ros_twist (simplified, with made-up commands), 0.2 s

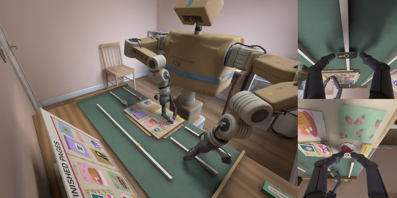R 313 106 49, 0 42 -91, -100 1 1, 15, tips 0 -16 146, 0 15 147. L 406 296 36, -1 -42 -91, 100 -2 0, 64, tips 0 41 146, 0 -40 146. Base. Camera 798 448 524, -58 -63 -52, -74 67 2

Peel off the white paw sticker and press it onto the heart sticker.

right_twist: {linear: {x: 0.011, y: -0.003, z: -0.002}, angular: {x: 0.00, y: 0.00, z: 0.00}}
right_gripper: {position: 0.000}
right_thumb: {thumb_x: 0.000, thumb_y: 0.000, thumb_z: 0.000}
right_index: {index_x: 0.000, index_y: 0.000, index_z: 0.000}
left_twist: {linear: {x: 0.002, y: -0.005, z: 0.005}, angular: {x: 0.00, y: 0.00, z: 0.00}}
left_gripper: {position: 0.064}
left_thumb: {thumb_x: 0.000, thumb_y: 0.000, thumb_z: 0.000}
left_index: {index_x: 0.000, index_y: 0.000, index_z: 0.000}
cmd_vel: {linear: {x: 0.000, y: 0.000}, angular: {z: 0.00}}
